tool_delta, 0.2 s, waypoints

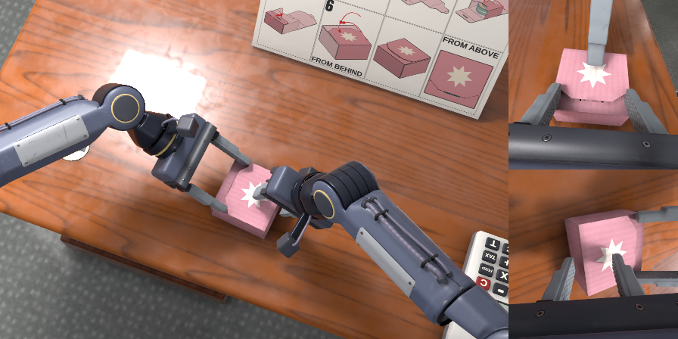R 31 1230 358, -41 89 20, -80 -46 38, 45. L -40 1229 390, 74 58 -35, -42 0 -91, 77. Base. Camera 1294, 0 95 32, 100 0 0

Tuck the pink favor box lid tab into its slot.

R501493470500500501522 L502499472500499500513 B500500500
